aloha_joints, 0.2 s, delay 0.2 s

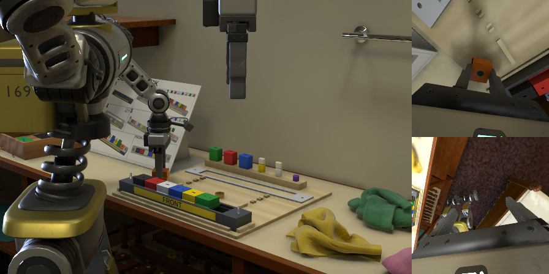R joints -3 115 32 112 -56 104 -145, 312 -345 1229, 0 0 -100, 0 -100 0, 110. L joints 70 114 -120 109 81 -42 -9, 137 532 827, 1 0 -100, -10 -100 0, 38. Torso joints 471. Base. Camera 273 -1180 1361, 0 97 -24, 100 0 0
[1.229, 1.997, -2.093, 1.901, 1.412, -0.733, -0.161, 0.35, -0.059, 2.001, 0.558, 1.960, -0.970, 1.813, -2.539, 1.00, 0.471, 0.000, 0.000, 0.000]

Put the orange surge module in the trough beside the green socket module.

[1.235, 1.981, -1.964, 2.148, 1.264, -0.910, 0.010, 0.30, -0.060, 2.003, 0.558, 1.958, -0.970, 1.813, -2.540, 1.00, 0.471, 0.000, 0.000, 0.000]
